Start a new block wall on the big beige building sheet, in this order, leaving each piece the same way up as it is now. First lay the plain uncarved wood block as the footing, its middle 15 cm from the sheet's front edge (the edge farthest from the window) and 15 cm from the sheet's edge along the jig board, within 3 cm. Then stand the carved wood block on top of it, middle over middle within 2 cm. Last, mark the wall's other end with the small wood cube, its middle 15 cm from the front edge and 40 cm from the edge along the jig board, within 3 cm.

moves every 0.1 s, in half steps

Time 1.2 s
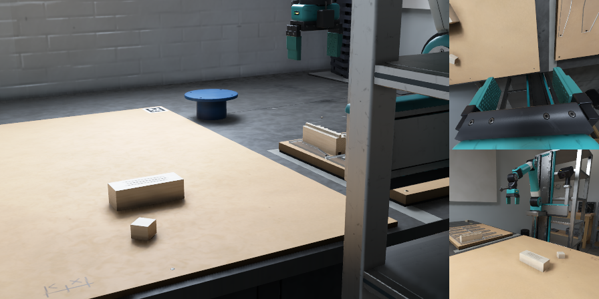C516 R549543584500600500589500546094e586452529

hold
R483512498501492502500
R455528497502480504500
R427546496501468506500
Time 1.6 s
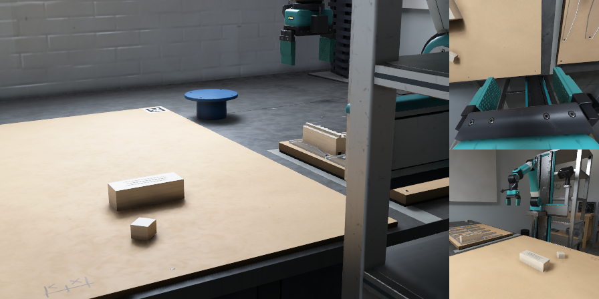C516 R545546583499600500586501552094e584453530

R409558495503458510500
R400566493504452512500
R398566492504452512500
R400564493503454510500
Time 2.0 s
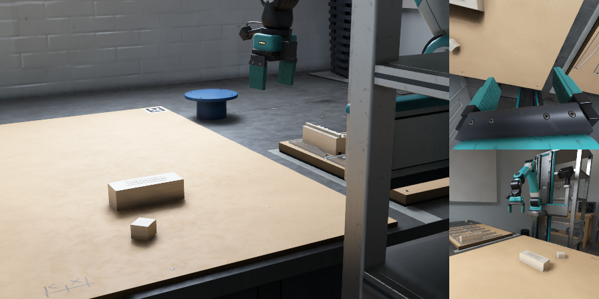C516 R526558582492600501565504576094e572459538

R399564494504452512500
R398566492502452512500
R398566492502452512500
R398566492504452512500
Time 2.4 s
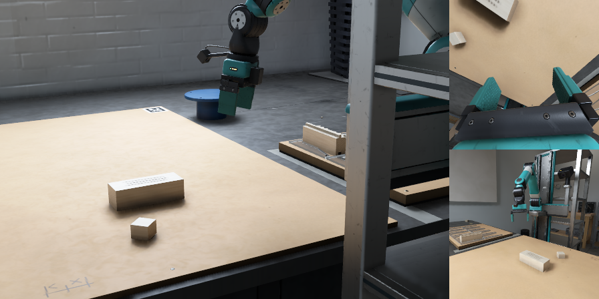C516 R503574581484599498532507595094e557470545

R395566491504452512500
R397566490504452512500
R396568493504452512500
R398566492504452512500
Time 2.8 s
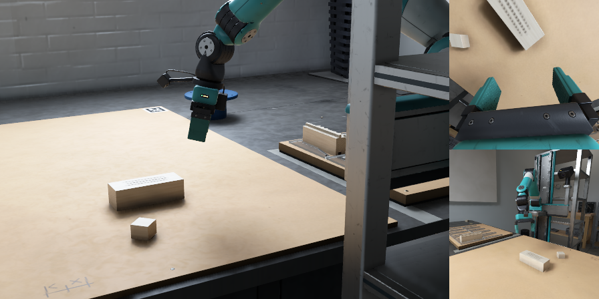C516 R484585579479598495503506600094e543485550

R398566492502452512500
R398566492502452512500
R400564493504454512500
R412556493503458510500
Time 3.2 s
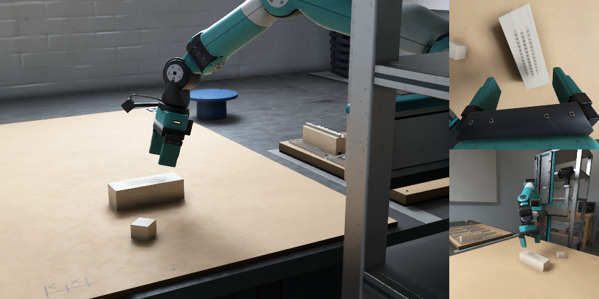C516 R461601577474596488465502594094e532507553

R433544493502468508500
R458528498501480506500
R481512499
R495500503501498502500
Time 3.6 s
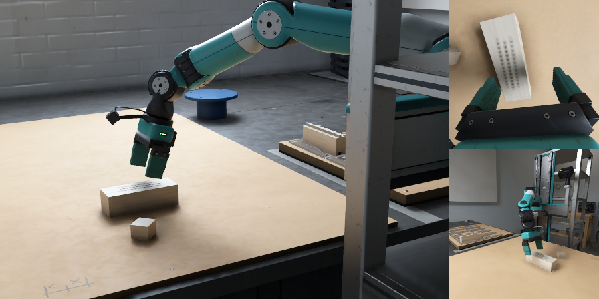C516 R454605577473595485454501589094e528522553

hold
hold
R500500496
R491500471503500496500
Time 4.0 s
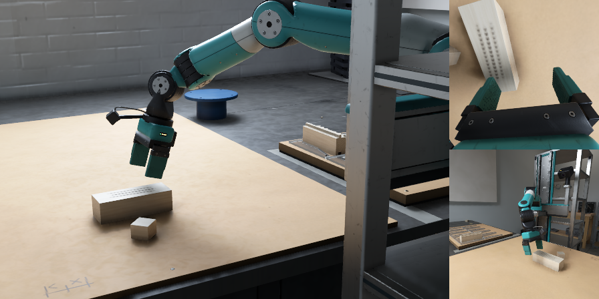C516 R454605576473595486454500589094e528521553

R483504443506498490500
R478520426508498485500
R482540433509500484500
R489556454507500487500
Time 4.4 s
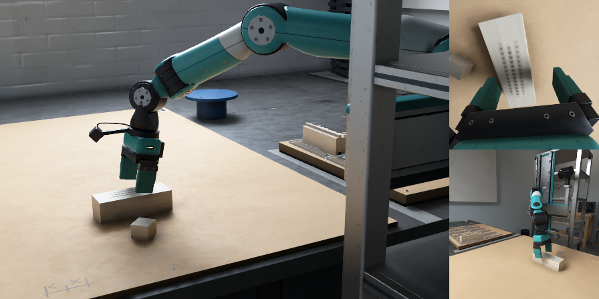C516 R449611562483598491453500588094e522523544

R497558481
R499550498501500497500
R500534500502500499460
R500518500500500500460
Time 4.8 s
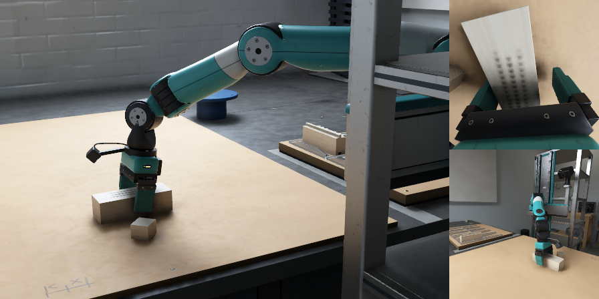C516 R449620562485599492453500588082e521532542

R500508500500500500460
R498502501501500502460
R500502500500500500490
R500502500500500500490
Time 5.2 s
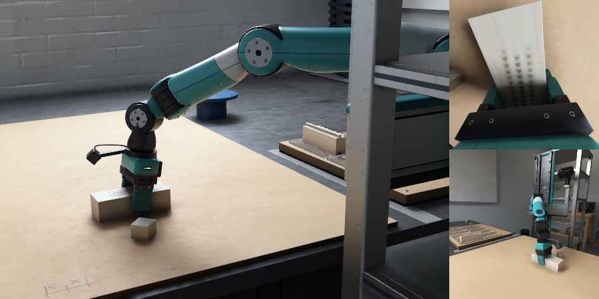C516 R449620562485599492453500588061e521533542

R500502500500500500490
hold
hold
R509476500
R525454500
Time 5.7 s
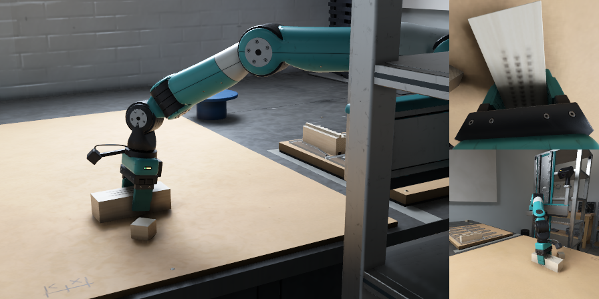C516 R449620561485599492453500588061e521531542

R557450501
R593470500
R614484497
R618492495
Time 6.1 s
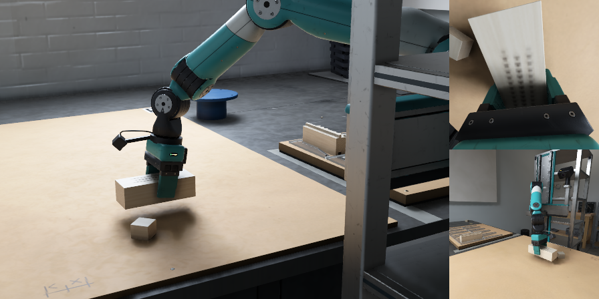C516 R466612561484598492453500588061e526509543

R618498495
R616500496
R614500497
R615498499
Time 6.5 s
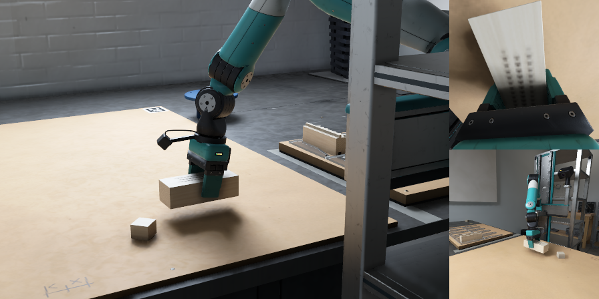C516 R490612560484598492453500588061e533496546

R619498497
R616500496
R616500496
R613498498
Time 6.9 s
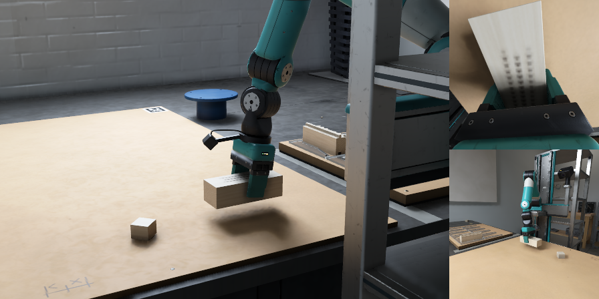C516 R511612560484598492453500588061e542489552

R614498497
R607502496500502500500
R585506497
R561510499
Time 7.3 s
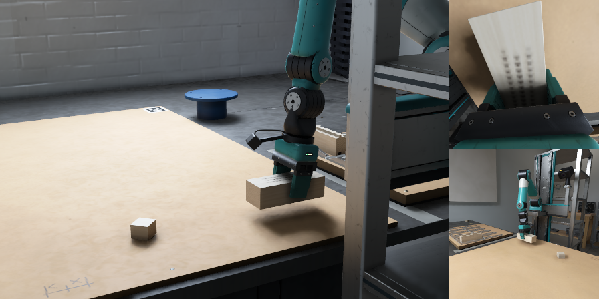C516 R535613559484598492454500589061e551486559

R531508499
hold
hold
R500498500
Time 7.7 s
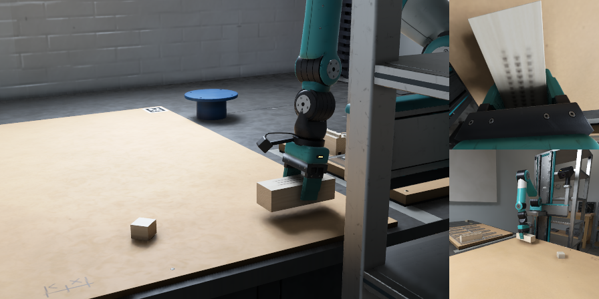C516 R539614559485598492454500589061e552487561

R503500501
R509508504
R513516507
R510522506
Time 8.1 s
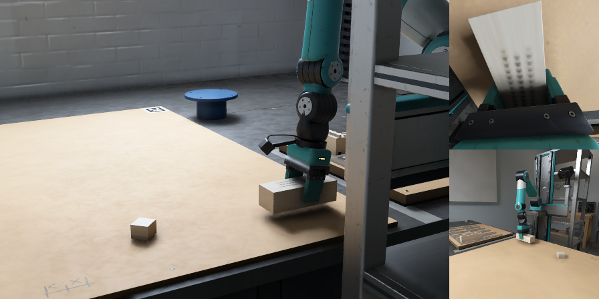C516 R541616559485598492454500589061e553489563

R504522503
R503520501
R500514500
R500506500
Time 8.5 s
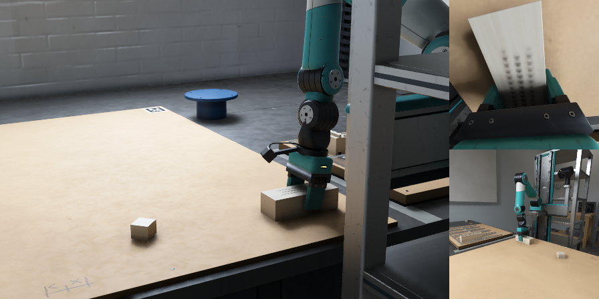C516 R542620560485598492454500589061e552493566

R500502500500500500533
hold
R500502500
hold
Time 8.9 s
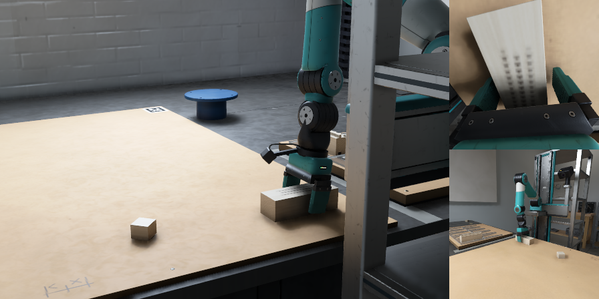C516 R542621560485599492454500589094e552493566

hold
hold
R500470500
R501440502500502500500
R503422514500514500500
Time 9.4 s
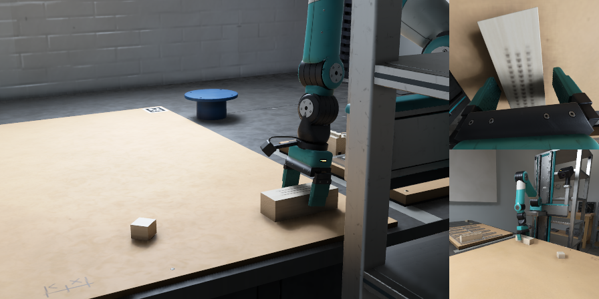C516 R542615560485598492454500589094e554488563

R507424535499526498500
R515444558499534498500
R521470577499536498500
R526488593499540498500
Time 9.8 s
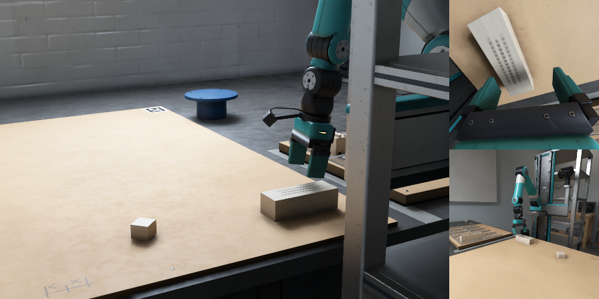C516 R545603571484599495475501597094e564477561

R524494594499538498500
R526496598499540498500
R526496593501538497500
R526496593501538497500
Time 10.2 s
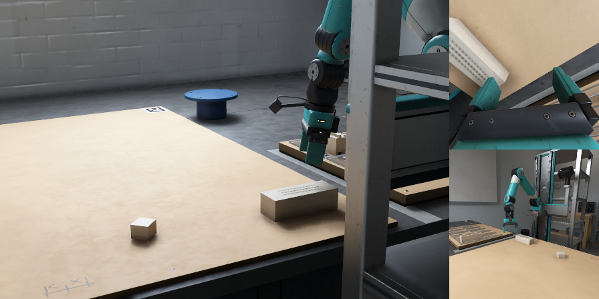C516 R550602590485599499503502600094e572479567

R526496593499538498500
R526496593499538498500
R525496596501540497500
R523496592501538497500
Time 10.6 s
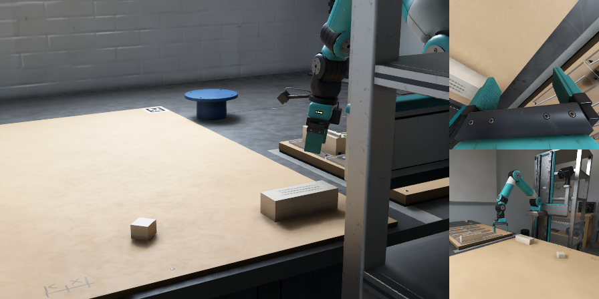C516 R555601610486599502530502595094e577484573

R526496593501538497500
R526496595501538497500
R526496593500538500500
R525496591500538500500
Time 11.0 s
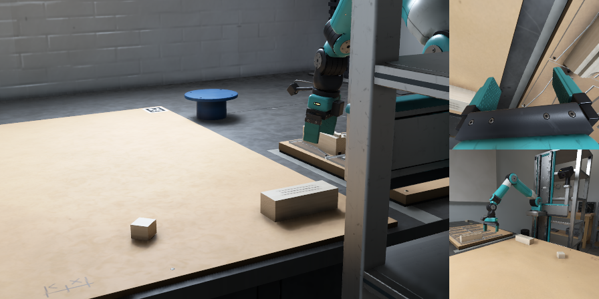C516 R560600629489599505555502584094e581490579

R526496595501540497500
R525496596501538497500
R526496595501538497500
R526496593501538497500
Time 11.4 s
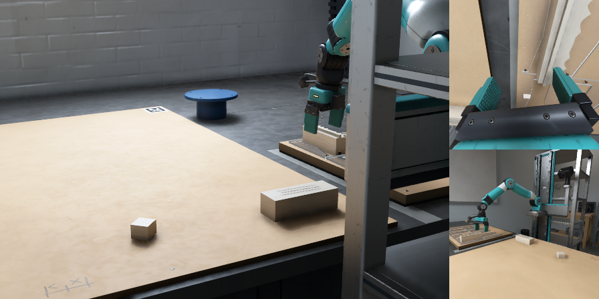C516 R566599648492599508576501565094e584501585

R524496590501538497500
R522498579500532500500
R517498561500526500500
R509498534502514499500
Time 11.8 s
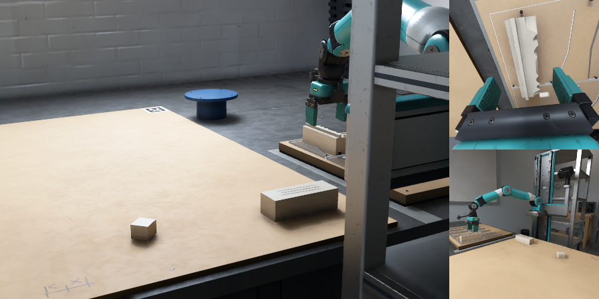C516 R571599664495600508589501546094e586516591

hold
hold
R500500500
R500504500
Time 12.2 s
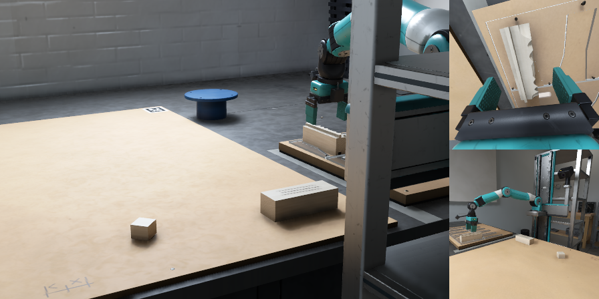C516 R571599666496599509590500544094e586517591

R500526500503500501500
R499552503504500503500
R498564501504500503500
R498560501504500503500
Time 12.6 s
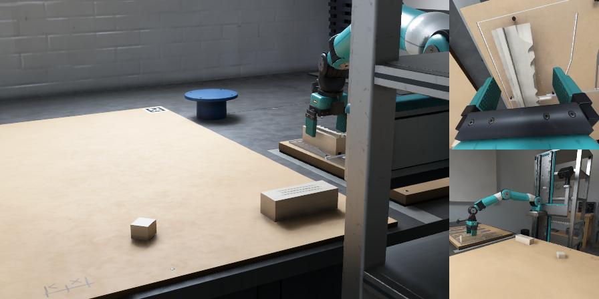C516 R571609666494599511590500544094e586522592

R500544500
R501532502501500502460
R500514500502500499460
R500508500500500500460
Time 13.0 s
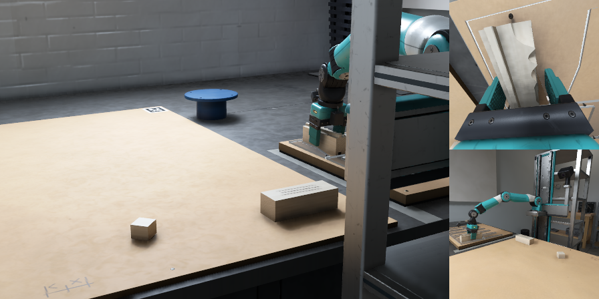C516 R571614666494599512590500544069e586527593

R500500500500500500460
R500500500500500500460
R500500500500500500490
R500500500500500500490
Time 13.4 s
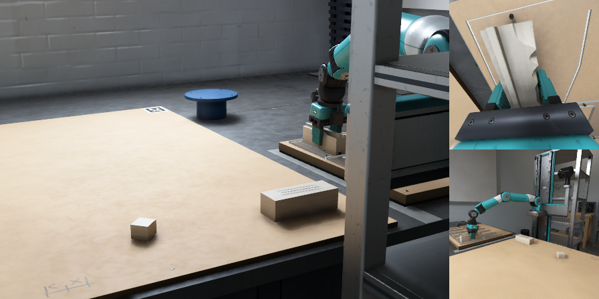C516 R571614666494599512590500544047e586528593

R500500500500500500490
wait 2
R497474490500496500500
R492452477500490500500
R483446448500476500500
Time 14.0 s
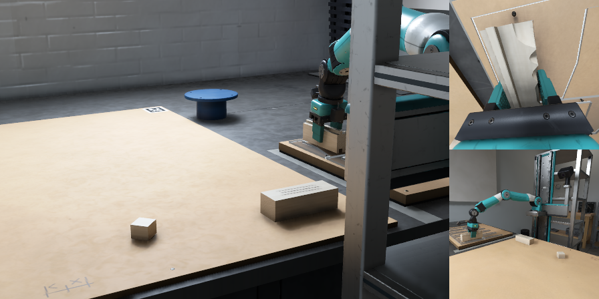C516 R570610664494599512588500547047e586521592

R477466424500466500500
R474476405500460500500
R472484402500458500500
R473490403498460501500
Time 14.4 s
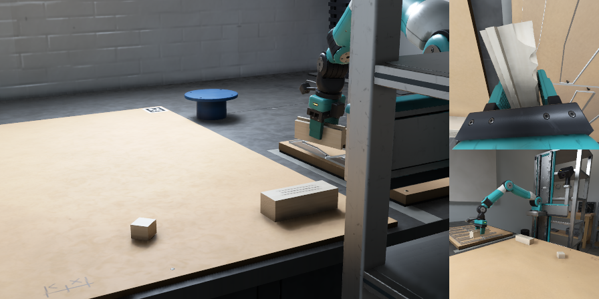C516 R565605647491599511573499569047e583502586

R473490403498460501500
R472490402499460498500
R472490402499460498500
R473490403498458501500
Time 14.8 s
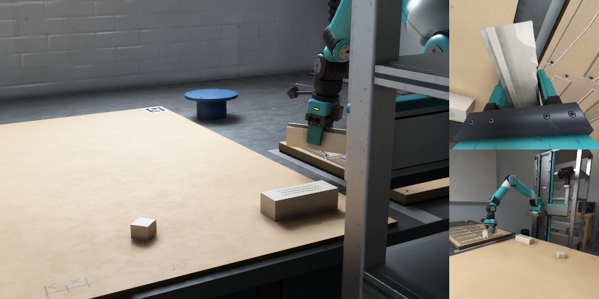C516 R560603629489599508553499585047e580491579

R474490405498460501500
R472490402500460500500
R471490400500458500500
R472490402500458500500
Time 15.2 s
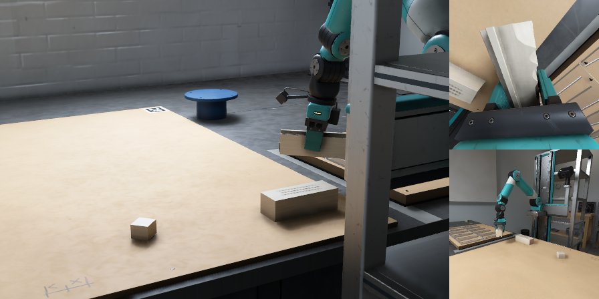C516 R553601607486599504523499597047e575483572

R473490403497460499500
R473490403499460498500
R473490403500460500500
R472492402500458500500
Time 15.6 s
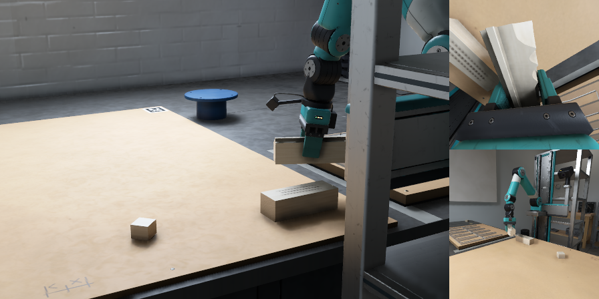C516 R548600589486599500498500600047e569477564

R474490402498458501500
R475490404498460501500
R475492404500460500500
R478500421500466500500
